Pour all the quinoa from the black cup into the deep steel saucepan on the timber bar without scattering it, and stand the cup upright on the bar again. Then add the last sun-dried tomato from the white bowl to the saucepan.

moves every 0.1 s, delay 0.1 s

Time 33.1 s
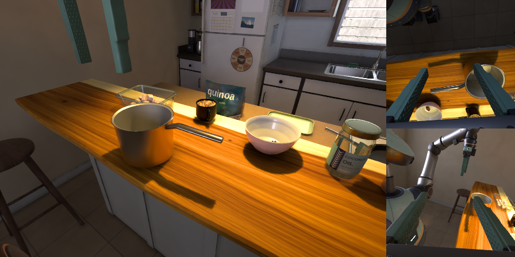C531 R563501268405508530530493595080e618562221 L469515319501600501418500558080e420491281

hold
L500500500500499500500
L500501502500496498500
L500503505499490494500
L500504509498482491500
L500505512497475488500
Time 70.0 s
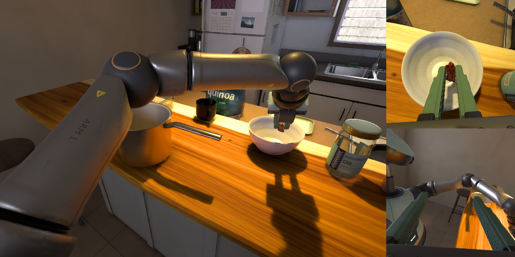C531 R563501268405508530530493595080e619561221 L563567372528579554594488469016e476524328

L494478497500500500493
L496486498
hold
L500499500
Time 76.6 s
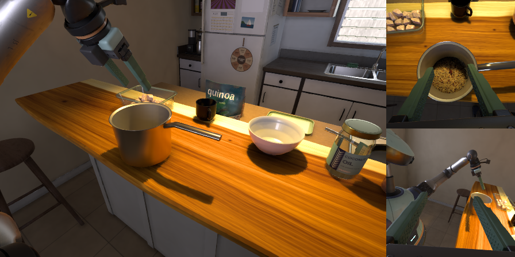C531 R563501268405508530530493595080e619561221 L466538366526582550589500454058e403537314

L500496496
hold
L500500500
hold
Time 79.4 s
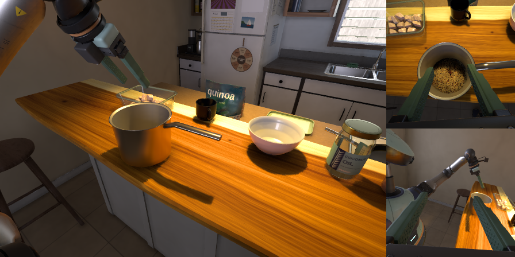C531 R563501268405508530530493595080e619561221 L466537364527581552589500454058e403538313

hold
hold
hold
hold
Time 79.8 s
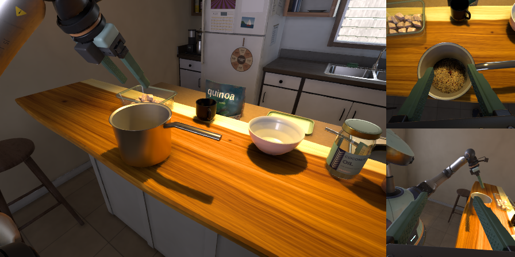C531 R563501268405508530530493595080e619561221 L466537364527581552589500454058e403538313

done
